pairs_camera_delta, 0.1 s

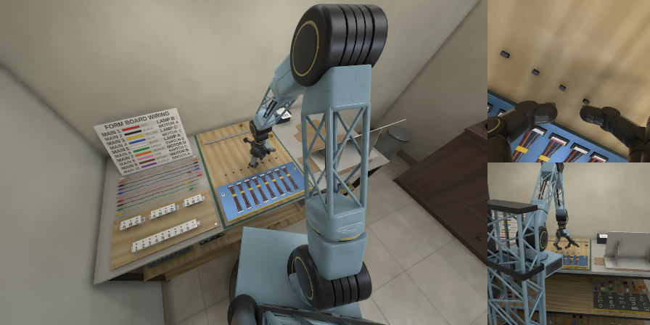R 91 -5 969, 5 58 82, 61 -67 43, 28, tips 0 -27 158, 30 119 162, 0 24 160, -30 123 158. Base. Head 7 54. Camera 827, 0 -59 -81

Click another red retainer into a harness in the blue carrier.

position x=-48 y=-21 z=+16 rotation rx=-2.3 ry=-8.0 rz=-9.1 grip=-1 thumb thumb_x=+0 thumb_y=+0 thumb_z=+0 index index_x=+0 index_y=+4 index_z=-4 middle middle_x=+0 middle_y=+0 middle_z=+0 ring ring_x=+0 ring_y=+2 ring_z=-1
